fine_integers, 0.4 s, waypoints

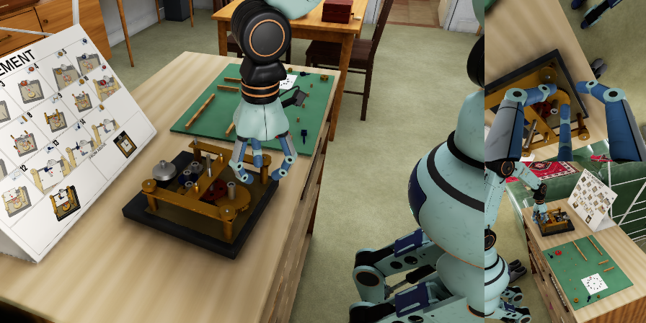R 366 196 91, -3 -1 -100, -46 89 1, 38, tips 0 -24 145, 24 14 146, -24 14 146. Base. Camera 238 686 500, 25 -75 -61, -95 -31 -1
36645,19582,9116,7339,-30269,7,3757,0,-2405,14550,2436,1392,14621,-2446,1413,14605,0,0,0

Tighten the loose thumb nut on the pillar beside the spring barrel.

37274,16644,9150,7382,-30283,-18,4085,0,-2918,14707,2490,1426,14622,-2459,1409,14600,-17,-7,2
